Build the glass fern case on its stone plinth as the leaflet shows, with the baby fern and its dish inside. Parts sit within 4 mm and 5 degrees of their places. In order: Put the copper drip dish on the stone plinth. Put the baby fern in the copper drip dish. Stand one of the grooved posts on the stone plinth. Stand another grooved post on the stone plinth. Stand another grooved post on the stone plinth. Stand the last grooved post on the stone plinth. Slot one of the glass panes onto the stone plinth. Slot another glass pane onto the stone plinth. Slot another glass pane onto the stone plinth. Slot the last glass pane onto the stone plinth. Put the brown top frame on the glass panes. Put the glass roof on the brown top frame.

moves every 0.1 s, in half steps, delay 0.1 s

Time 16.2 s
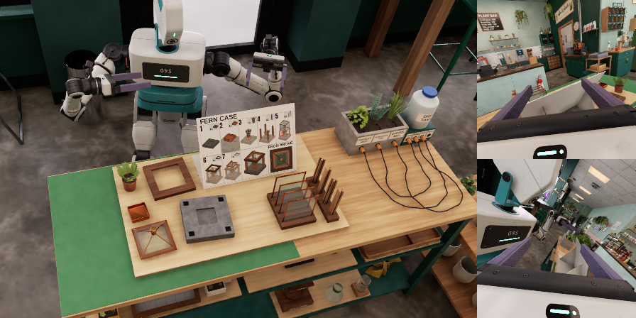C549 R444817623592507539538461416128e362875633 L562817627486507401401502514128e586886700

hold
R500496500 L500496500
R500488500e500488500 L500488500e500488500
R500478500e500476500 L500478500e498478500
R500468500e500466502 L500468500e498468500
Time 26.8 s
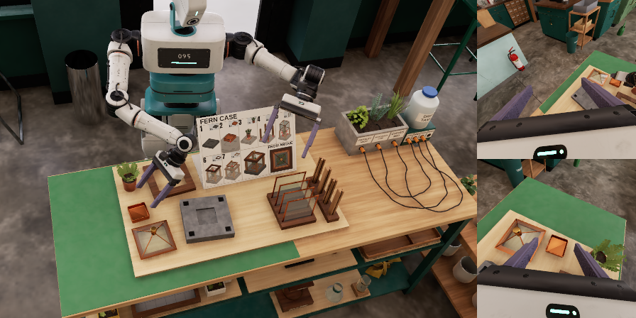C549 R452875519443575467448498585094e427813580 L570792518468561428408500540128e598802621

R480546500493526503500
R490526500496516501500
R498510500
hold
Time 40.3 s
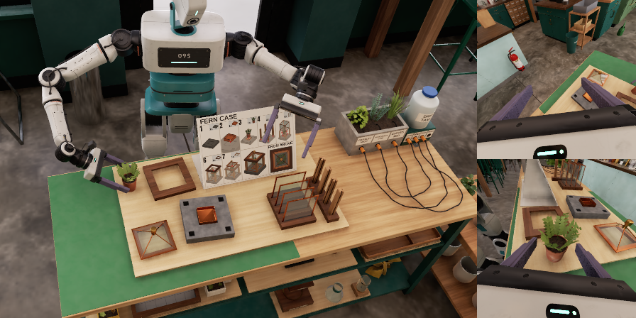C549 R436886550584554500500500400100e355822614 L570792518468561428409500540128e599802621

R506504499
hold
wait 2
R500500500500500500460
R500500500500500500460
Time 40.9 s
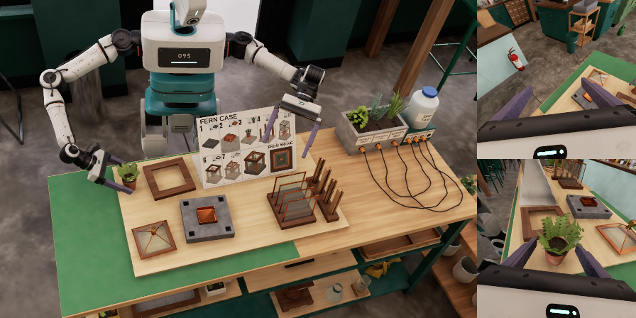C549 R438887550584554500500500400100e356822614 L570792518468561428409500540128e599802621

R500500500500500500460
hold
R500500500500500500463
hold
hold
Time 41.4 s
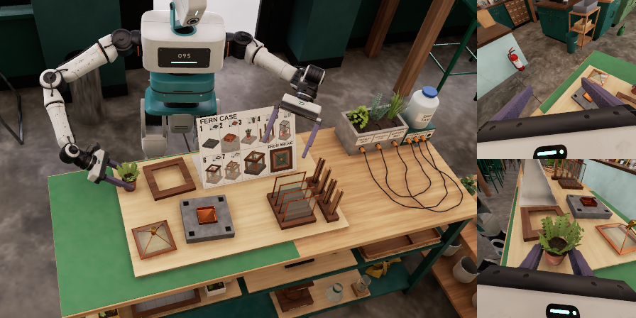C549 R438887550584554500500500400056e356822614 L570792518468561428409500540128e599802621

hold
R502472498500500500496
R511444494
R538440480500504500500
R568452469500508500500
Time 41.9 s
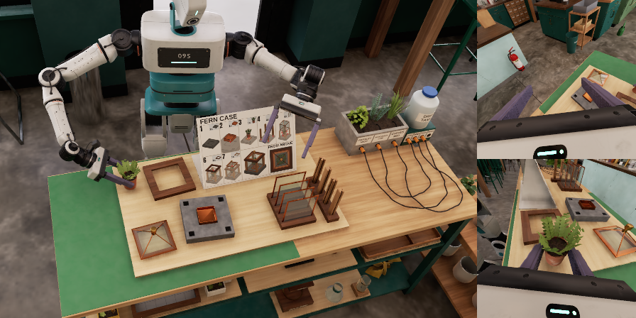C549 R440880549584554500500500400056e355819614 L570792518468561428409500540128e598802621

R586466460500510500500
R593478457500510500500
R593484455500510500500
R593484455500512500500e547498449
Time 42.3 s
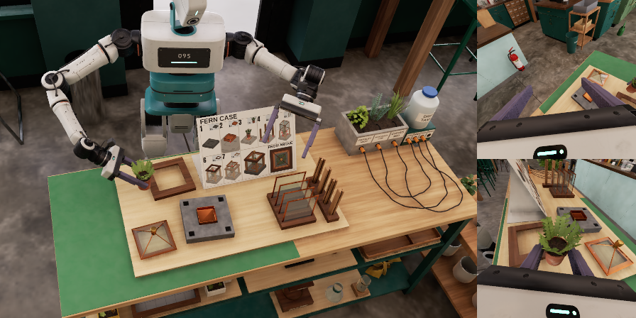C549 R459873540584554494493500400056e363820604 L570792518468561428408500540128e599802621

R593484455498512500500e551496450
R593484455498512500500e555494451
R591484455500512498500e561492452
R591484455500512500500
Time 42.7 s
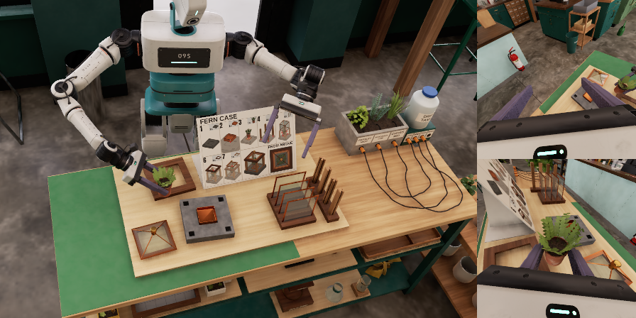C549 R479870531583554487485500401056e376819593 L570792518468561428408500540128e598802621

R591484457498512500500
R593484457498512500500
R591484455500512500500
R589488457500510500500
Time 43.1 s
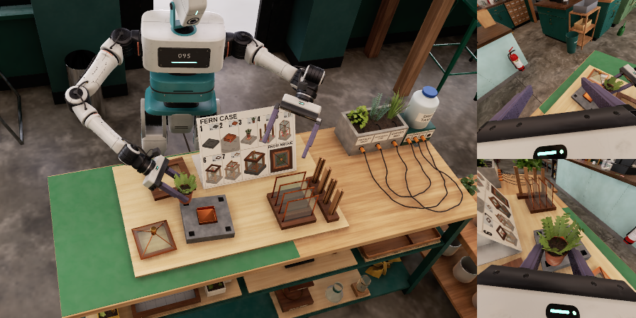C549 R499867521582554480477500403056e392816584 L570792518468561428408500540128e599802621

R580504461498510500500
R567526467498510500500
R536538480
R509542494
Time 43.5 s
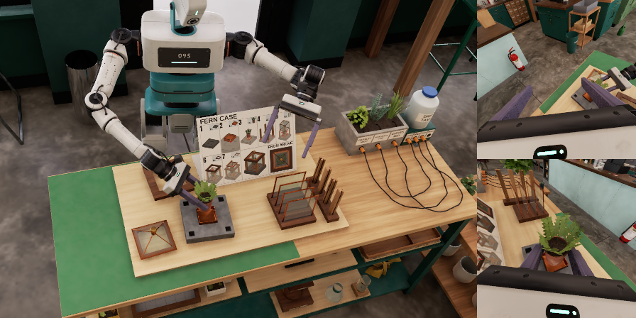C549 R516869514581553475470500404056e408819581 L570792518468561428408500540128e599802621

R496530497
R498516500
hold
hold
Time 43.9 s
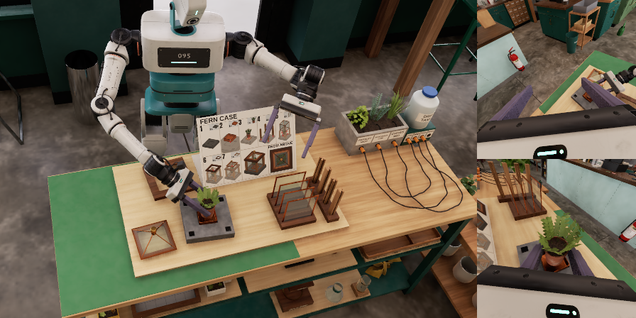C549 R516874513581553475470500405056e409822582 L570792518468561428409500540128e599802621

hold
R500500500
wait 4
R500502500
R500504500
R500508502
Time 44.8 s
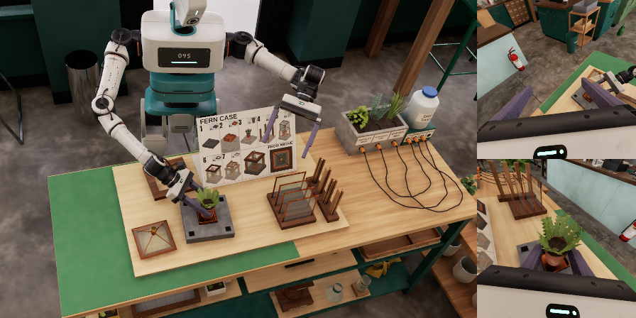C549 R516875513581553475470500405056e409822582 L570792518468561428409500540128e599802621

R498510500
R498512500
R500512500
R502512500
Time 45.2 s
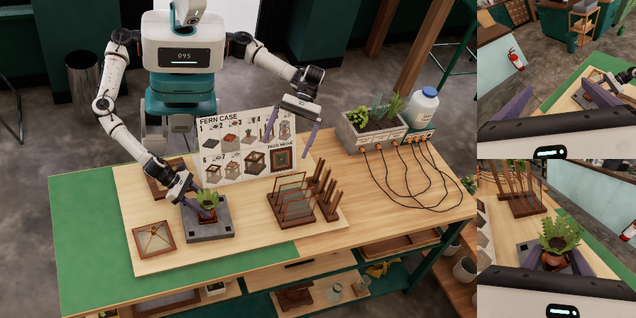C549 R516877513581553475470500405056e410824582 L570792518468561428409500540128e599802621

R500510500
R500510500
R500510500
R500508502
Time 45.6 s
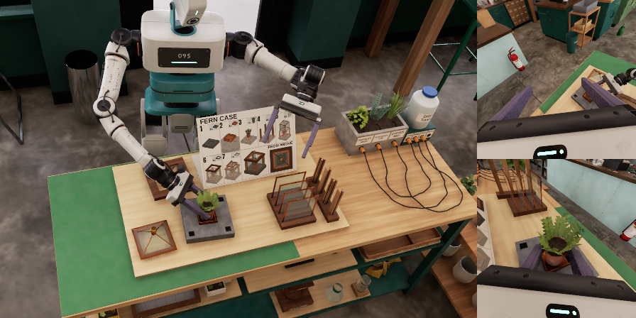C549 R516880513581553475470500405056e411825583 L570792518468561428409500540128e599802621

R500504500
hold
hold
hold
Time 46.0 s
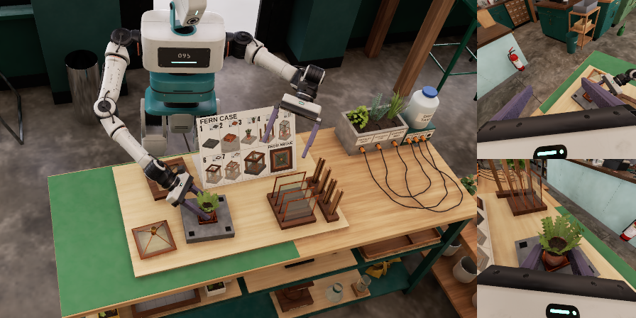C549 R516880513581553474470500405056e411826583 L570792518468561428409500540128e599802621

R500504500500500500536
hold
hold
R500504500502500502500
R500502500
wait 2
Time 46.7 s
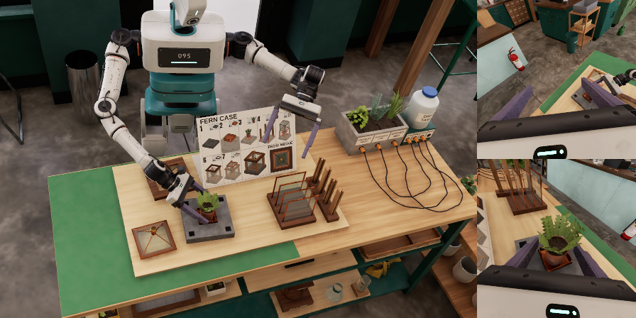C549 R516881513580554475470500405092e411825583 L570792518468561428409500540128e599802621

hold
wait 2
R474482508 L502482498500490500460
R448464517 L504466499500478500460
R425452523 L506454501500470498460
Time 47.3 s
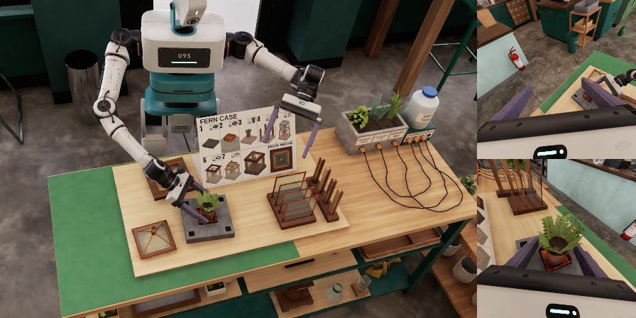C549 R512878514580554474470500405092e404822583 L571790518472561426407499536126e598800621

R414448528500498500536 L512456502500464498460
R406452524 L517472505500462500460
R403458522502494502500e418470526 L523492510500462500460
R399464519503492505500 L529514517500462500460
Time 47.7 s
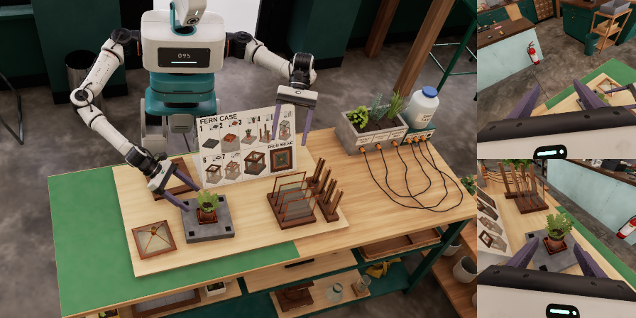C549 R493868520580554475470499405108e383815587 L573782519492562422400500510084e597796620

R396468516503492505500 L534530524500462500465
R396470516501490504500 L538542527500462500500
R395472518501490504500 L538546527500464500500
R396474516503492505500 L536548527500464500500
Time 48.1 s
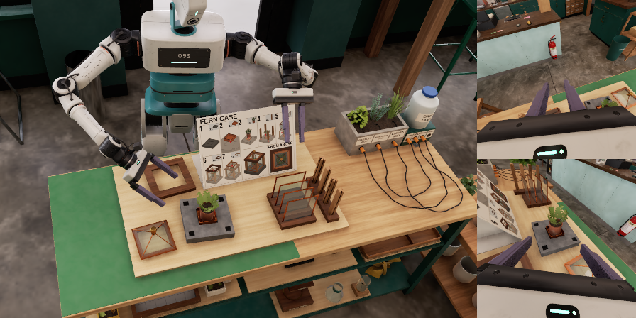C549 R471861523579557480476499403128e369811596 L581789524515561422402500481038e600799624

R396472516503492505500 L536548529500462500500
R398472515501492506500 L537546531500462500500
R404474514501492506500 L537546531500462500500
R421478511501494504500 L537546531500462500500
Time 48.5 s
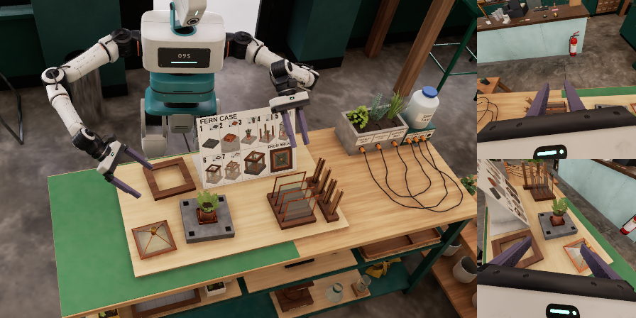C549 R448855526578561485482500402128e360808604 L588799530536561429411500455038e602803626

R442484508502494502500e485484516 L535546531502462500500e502506502
R469492505 L535546531502462500500e503492505
L535546533500462500500e503484505
R500502500e500500500 L535546533500464500500e505484507
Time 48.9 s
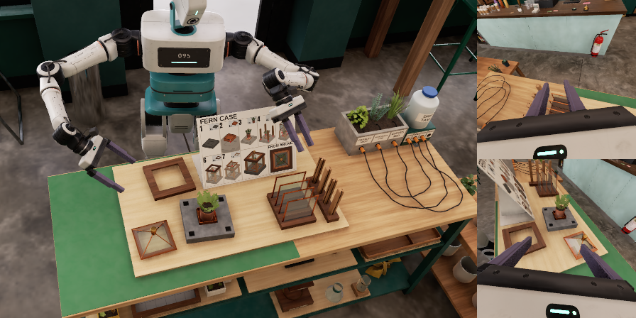C549 R438852528578562488485500401128e358806606 L596809537555561442428500431038e603802627

Re500504500 L535546533500464500500e502484502
L535546534502462500500e500484498
L533546534502462500500e499484494
Re500496498 L531546534500462500500e497484493
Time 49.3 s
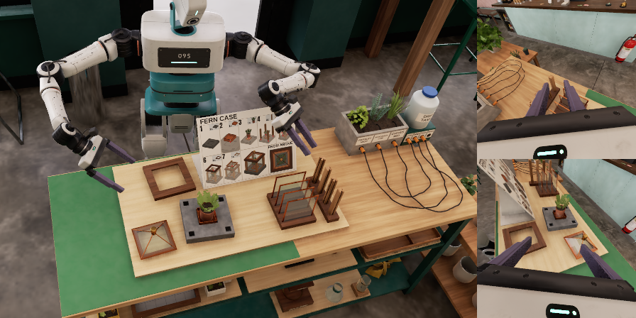C549 R438852528578562488485500401128e358806606 L604819545569561460450500414038e603799628

L531546534500462500500e497486495
Re500506502 L531546534500462500500e492486490
L530546536500462500500e494488491
L530546536502464500500e492490488
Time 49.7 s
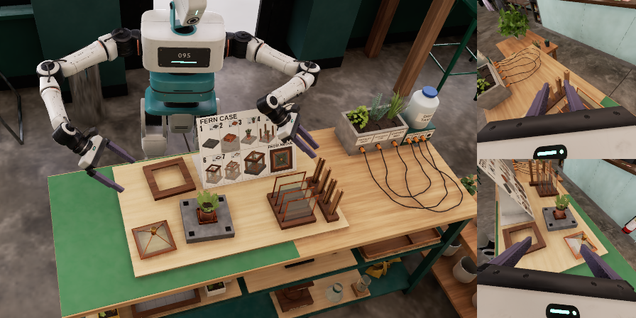C549 R438852528577562488485500401128e358806606 L611830552577560481476500403038e602796626

L528546535500464502500e492484490
L528546535500462500500e490486488
L528544535500462500500e488490486
L527544533500464500500e488492486
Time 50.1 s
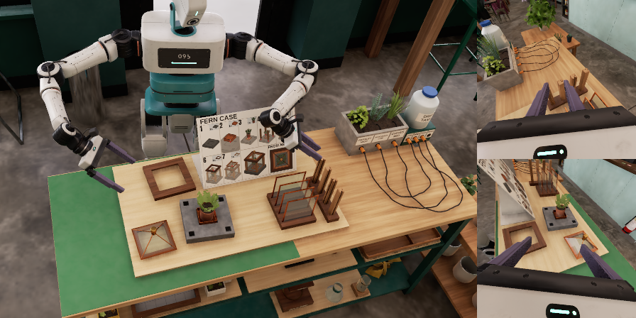C549 R438852528578562488485500401128e358806606 L617839560580560503504500400038e599793623

L525544533500466500500e490500488
L518532523500474500500e490502486
L513524519500482502500e495500493
L506514509500490502500e495498493
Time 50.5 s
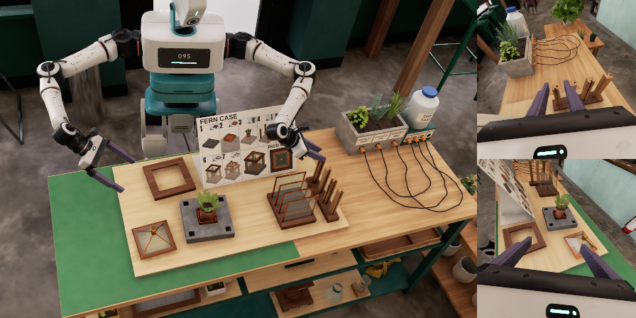C549 R438852528577562488485500401128e358806606 L622848566577560521527500404038e597793620

L503506505500496500500e497498495
L500500500500498500500e496490497
Le498490500
hold
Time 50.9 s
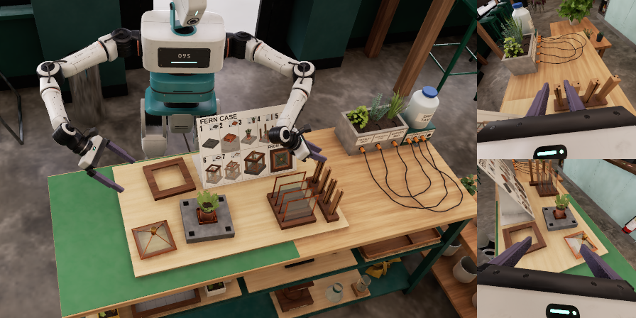C549 R438852528578562488485500401128e358806606 L623849567576560524531500405038e597792620

Le498490500
hold
L500500500
hold
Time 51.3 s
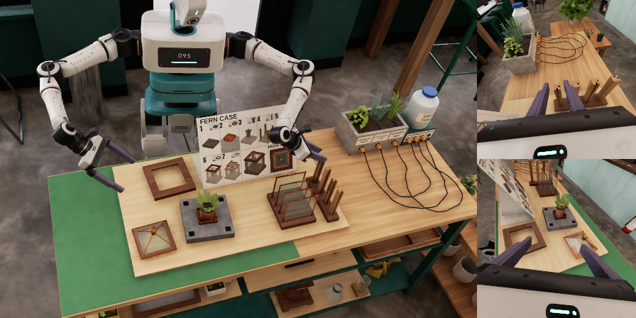C549 R438852528578562488485500401128e358806606 L623849567576561524530500405038e596790619

hold
L508516503
L515532507
L521542508
L519542505
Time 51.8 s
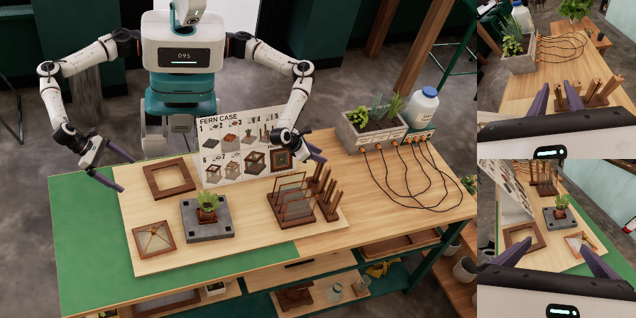C549 R438852528578562488485500401128e358806606 L625853568576560524531500405038e597793620

L517538505
L513530504
L508518503
hold
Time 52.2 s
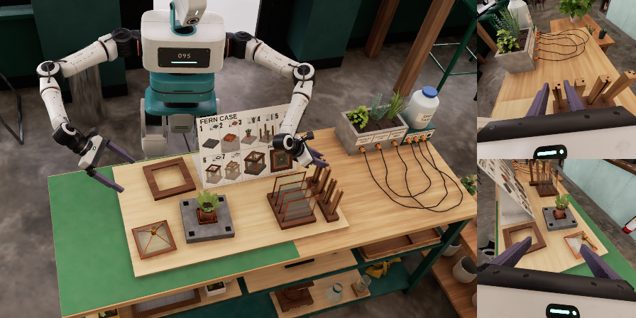C549 R438852528578562488485500401128e358806606 L628861569576560524531500405038e598796621

hold
L500500500500500500462
hold
hold
hold
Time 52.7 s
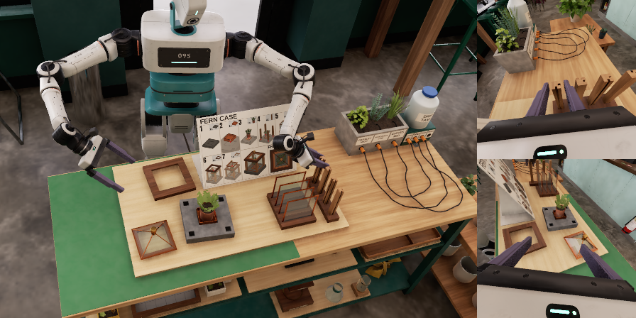C549 R438852528578562488485500401128e358806606 L628861569576560524531500405028e598796621

hold
hold
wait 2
L500468500
L496440499500502500500
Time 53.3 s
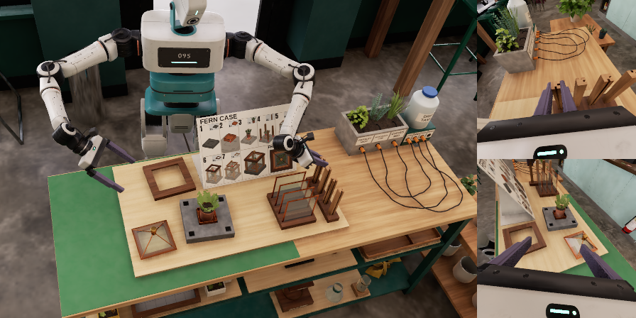C549 R438852528577562488485500401128e358806606 L628859569576560524530500405019e598795621

L476434498500512500500
L456446498500522500500
L438470495500530500500
L430494494500534500500e505488509
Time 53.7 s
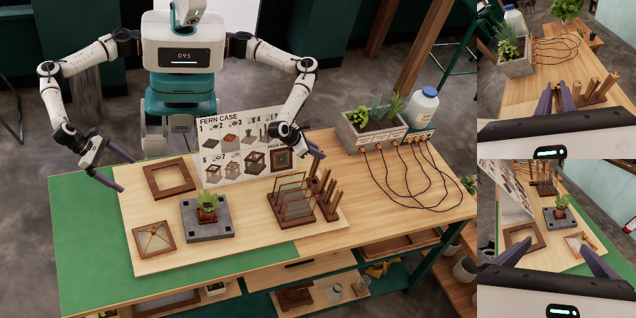C549 R438852528578562488485500401128e358806606 L620848569578561512516499401019e601790625

L427504489502536500500e500490502
L427506485502538500500e496492497
L426504481500538500500
L425504479500536500500
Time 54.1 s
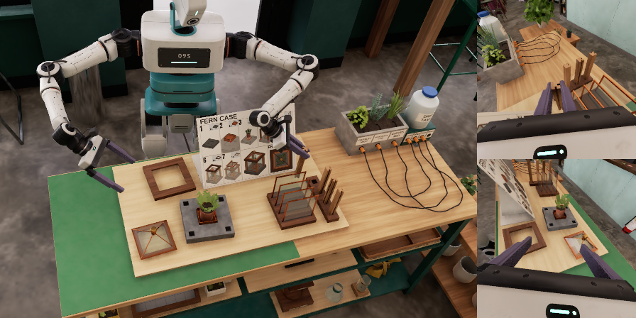C549 R438852528578562488485500401128e358806606 L604849565579560489487500401019e600788625

L425502475500536500500
L426502471500536500500
L425502466502538502500
L425500463502538502500e481490480
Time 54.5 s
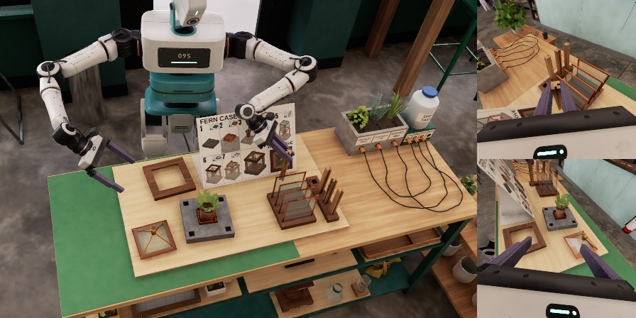C549 R438852528578562488485500401128e358806606 L587849559573560468460500408019e597788621

L424498456500538500500e479488478
R500500500 L423498452500536500500e476490475
L424498446500536500500e479494478
L426496438500538502500e479494480
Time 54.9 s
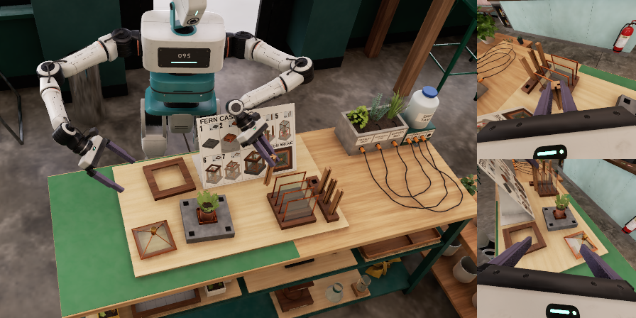C549 R438852528577562488485500401128e358806606 L571849549562560450437501423019e592786616

L425494432500538502500e477492480
L425492428498538500500
L427490418498538500500
L428490412500538502500
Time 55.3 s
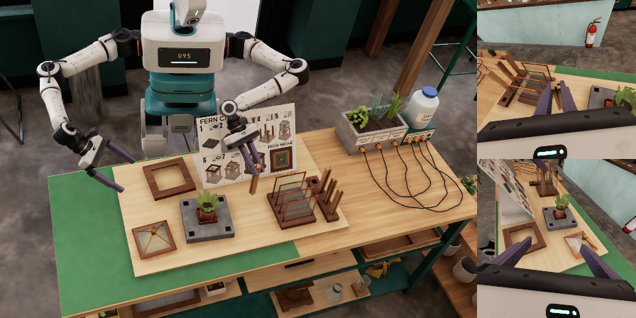C549 R438852528577562488485500401128e358806606 L555847533546560434418500443019e587785611

L433490409500536502500
L437488406500532500500e468496476
L444486403498530500500e466496476
L448488404498528500500e466506476
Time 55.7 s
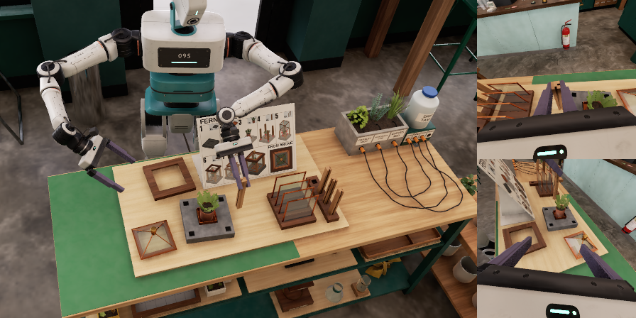C549 R438852528577562488485500401128e358806606 L541845512528561426406501465019e580784606

L458506414500524502500e468518476
L468526429500520502500e469520478
L483538458
L496542487
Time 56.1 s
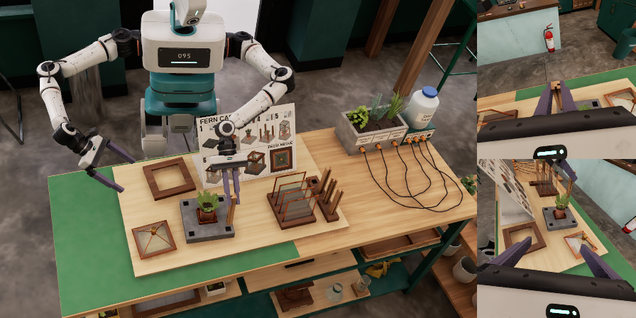C549 R438852528577562488485500401128e358806606 L533849497517561422402500478019e573788601

L502532500
L502518500500500500500
hold
hold
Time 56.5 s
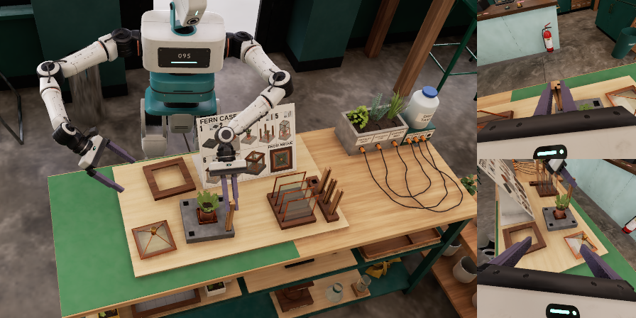C549 R438852528578562488485500401128e358806606 L533853497517560422402500478019e573791600

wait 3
L502500500
L504502503
L504504503
L504506501
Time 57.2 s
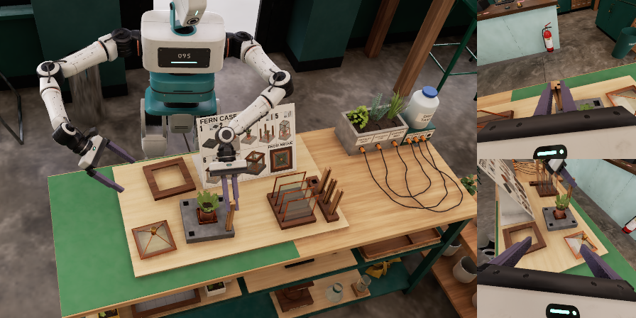C549 R438852528578562488485500401128e358806606 L534854497517560422402500478019e573791600

L500508500
L500508500
L500508500
L500510500
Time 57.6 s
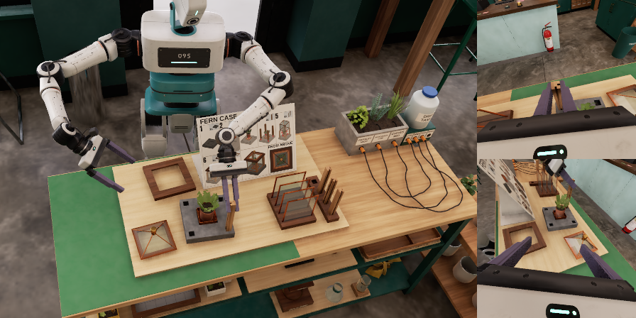C549 R438852528578562488485500401128e358806606 L534855497517560422402500478019e573792600

L500510500
L500510500
L500512500
L500512500
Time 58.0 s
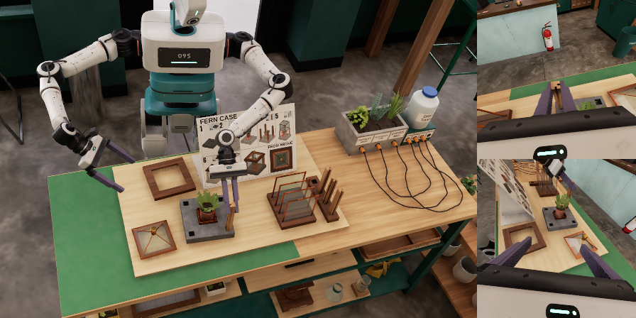C549 R438852528578562488485500401128e358806606 L534858497517560422402500478019e573793600

L500512500
L500510500
L500510500
L500508500
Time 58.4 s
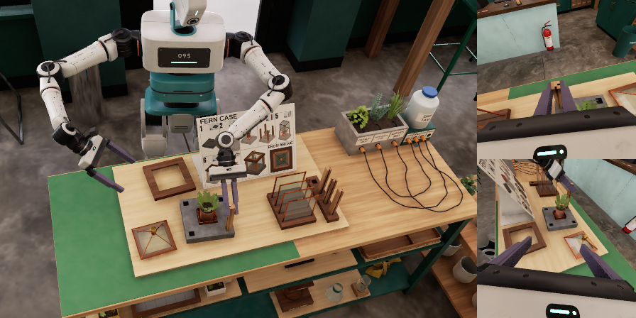C549 R438852528578562488485500401128e358806606 L534860497517560422402500478019e573795600

L500506500
hold
L500504500
hold
hold
L500504500500500500517
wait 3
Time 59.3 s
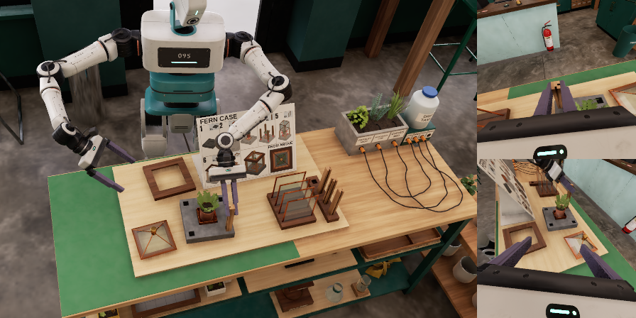C549 R438852528578562488485500401128e358806606 L534861497517560422402500478019e572795600

hold
hold
hold
hold
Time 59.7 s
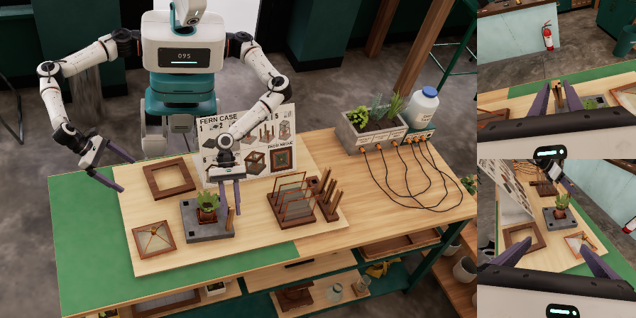C549 R438852528578562488485500401128e358806606 L534861497517560422402500478036e572796600

hold
hold
hold
hold
